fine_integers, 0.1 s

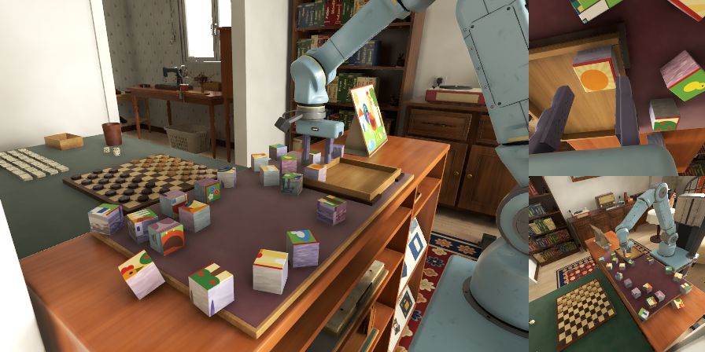R 514 -34 84, 0 1 -100, 100 4 0, 46. Base. Camera 123 633 309, 58 -74 -34, -78 -62 0
51360,-3402,8447,-21676,-22667,-77,4579,0,0,0

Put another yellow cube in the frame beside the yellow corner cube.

51685,-3135,9955,-18913,-25004,-60,4578,-1,0,0
